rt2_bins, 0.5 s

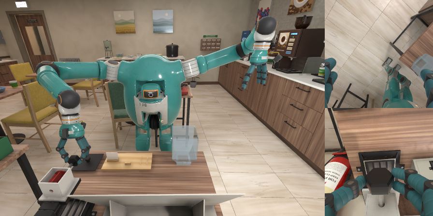R 527 -270 176, 27 -2 -96, 2 100 -1, 38, tips 0 -28 145, 12 27 146, -12 28 146. L 282 494 404, 0 0 -100, 58 -82 0, 126, tips 0 75 145, 12 -74 147, -12 -74 147. Base. Camera 999 91 601, -91 -3 -41, -2 100 -2

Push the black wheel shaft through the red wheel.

0 154 128 128 128 128 128 208 128 127 129 128 128 128 128 129 128 128 128 128 128 128 128 0 128 128 128 128 128 128 128 128 128 128 128 128
